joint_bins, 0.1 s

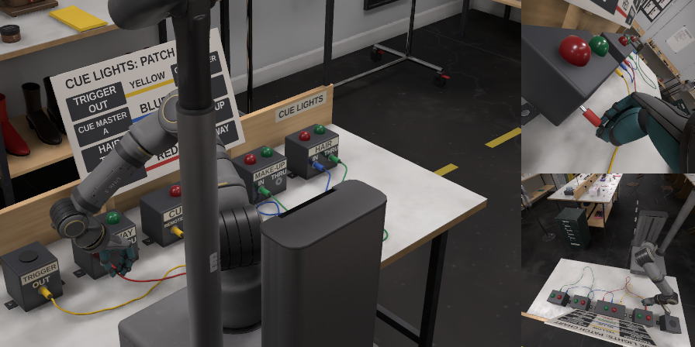R joints 25 55 54 114 103 -81 -14, 412 41 44, 3 4 -100, -3 -100 -4, 7, tips 13 31 104, 18 50 106, 4 49 105. Torso joints 578. Base. Camera -838 736 1120, 64 -57 -51, -67 -75 0

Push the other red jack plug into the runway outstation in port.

127 129 128 128 128 128 129 2 128 131 127 128 126 127 128 127 127 128 128 128 128
